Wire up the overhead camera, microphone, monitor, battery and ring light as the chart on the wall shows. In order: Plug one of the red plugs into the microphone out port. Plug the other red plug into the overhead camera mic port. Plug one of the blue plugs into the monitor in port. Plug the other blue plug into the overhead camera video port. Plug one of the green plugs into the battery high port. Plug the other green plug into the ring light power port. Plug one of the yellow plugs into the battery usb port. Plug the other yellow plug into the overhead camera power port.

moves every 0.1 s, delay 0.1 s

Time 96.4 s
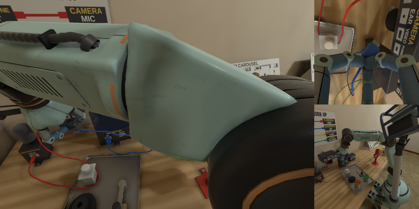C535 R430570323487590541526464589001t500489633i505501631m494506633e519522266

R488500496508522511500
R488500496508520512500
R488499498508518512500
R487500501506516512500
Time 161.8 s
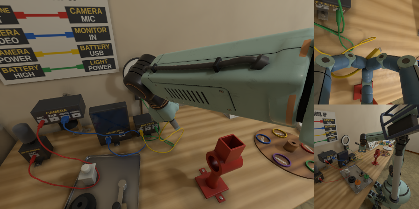C535 R504582343527585546596473494001t500491632i505504630m491506632e547514254

R450488483502484502500
R449489484502483502500
R450491485502483501500
R449491485502483501500
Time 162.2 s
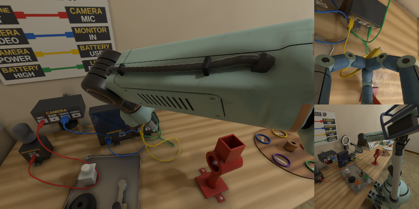C535 R484577337515584553595474515001t500491632i505504630m491506632e547514255

R449492485502483501500
R449493484502483500500
R449493484502483500500
R449494485502483500500
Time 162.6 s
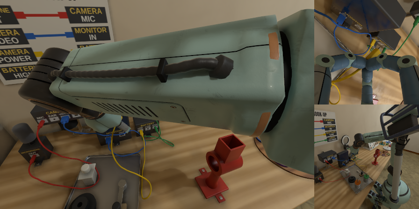C535 R459573329499582558587472540001t500491632i505504630m491506632e539516260

R448496488502484499500
R448498491503484499500
R452501498503486499500
R460503506503488499500
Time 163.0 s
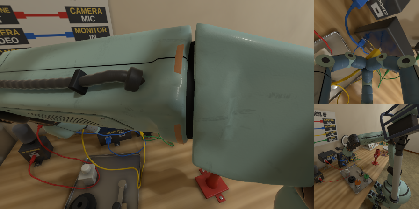C535 R439572326489580559577469556001t500491632i505504630m491506632e530518262

R469505514503491498500
R480505517502495497500
R490503512502498498500
R497500504501499500500t500507495i494495496m508494493
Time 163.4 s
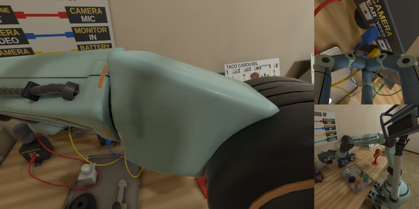C535 R427573331486578561569464563001t500491632i505504630m491506632e518523265

R500499500t500506496i495496497m507495495
hold
hold
hold
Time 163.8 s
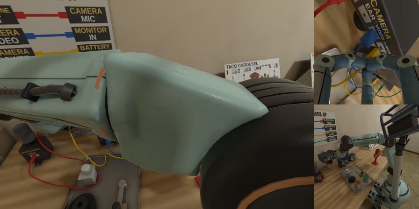C535 R426573332485578561569464563001t500491633i505504630m491506633e518523265

hold
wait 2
R501502503
R502503506
R502504507
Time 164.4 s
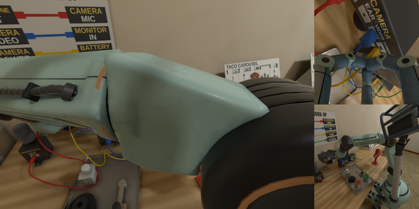C535 R427574332485578561569464563001t500491633i505504630m491506633e518523265

R502505506
R502506505
R501505506
R500502507t500507495i494496496m508494493
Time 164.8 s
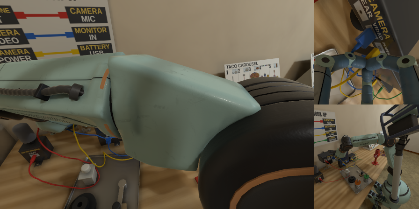C535 R428576335485578561569464563001t500491633i504503630m491506633e518523266

R498500507t500508494i493495495m510494492
R497499508t500509494i493495494m511494491
R497500510
R497500509
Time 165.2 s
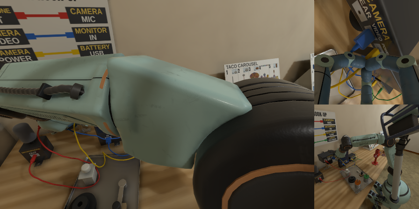C535 R427576336485578560569464563001t500490633i504503630m490505633e517523267

Rm511494492
R500501504
R502501500
R502501500
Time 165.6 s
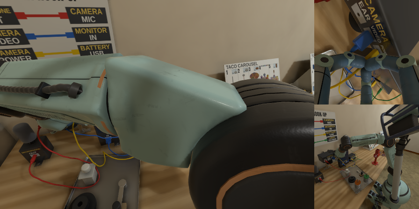C535 R427575336485578561568464563001t500490633i504503630m490505632e517523267

hold
hold
R500500501
R500499501
R499499503
